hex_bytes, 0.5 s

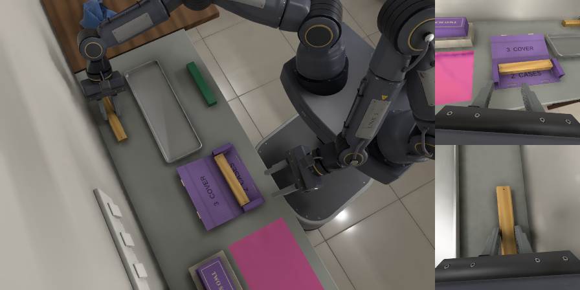R -322 998 483, 3 88 -47, -87 -21 -45, 28. L 146 948 254, -74 64 -20, -27 0 96, 52. Base. Camera 1021, 0 93 36, 100 0 0

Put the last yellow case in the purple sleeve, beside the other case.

8868416E8800800800CF3800800800800800800862800800800
